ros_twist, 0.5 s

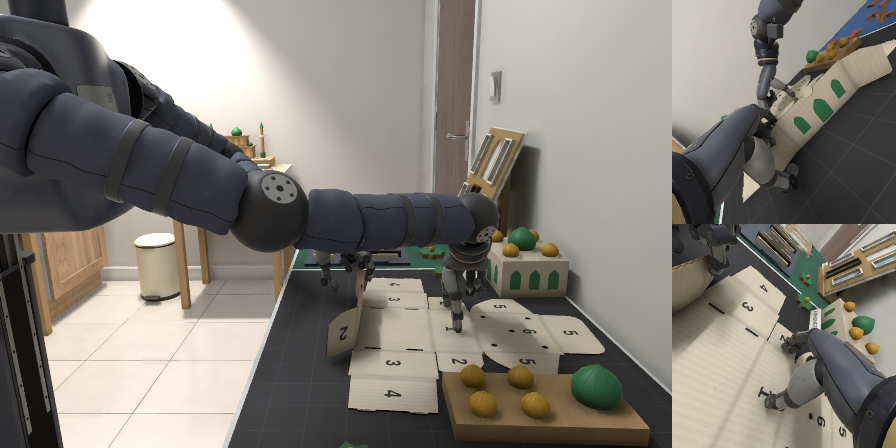R 659 26 17, 3 0 -100, 20 98 1, 81, tips 14 -1 125, 24 94 125, 5 95 125, -10 40 66, -22 39 59. L 487 112 43, 35 -19 -92, -79 47 -40, 39, tips 15 -9 115, 15 -84 116, 6 -44 74, -10 -40 66, -21 -39 60. Base. Camera 414 -756 378, 5 97 -24, 100 -6 -2

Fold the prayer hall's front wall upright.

right_twist: {linear: {x: 0.000, y: 0.000, z: 0.044}, angular: {x: 0.00, y: 0.00, z: 0.00}}
right_gripper: {position: 0.075}
right_thumb: {thumb_x: 0.009, thumb_y: -0.010, thumb_z: 0.000}
right_index: {index_x: 0.000, index_y: 0.000, index_z: 0.000}
right_middle: {middle_x: 0.001, middle_y: -0.002, middle_z: 0.001}
right_ring: {ring_x: 0.000, ring_y: 0.000, ring_z: 0.000}
right_little: {little_x: 0.000, little_y: 0.000, little_z: 0.000}
left_twist: {linear: {x: -0.001, y: 0.000, z: 0.006}, angular: {x: 0.00, y: 0.00, z: 0.00}}
left_gripper: {position: 0.039}
left_thumb: {thumb_x: 0.000, thumb_y: 0.000, thumb_z: 0.000}
left_index: {index_x: 0.000, index_y: 0.001, index_z: 0.002}
left_middle: {middle_x: 0.002, middle_y: 0.000, middle_z: 0.000}
left_ring: {ring_x: 0.000, ring_y: 0.000, ring_z: 0.000}
left_little: {little_x: 0.000, little_y: 0.000, little_z: 0.000}
cmd_vel: {linear: {x: 0.000, y: 0.000}, angular: {z: 0.000}}
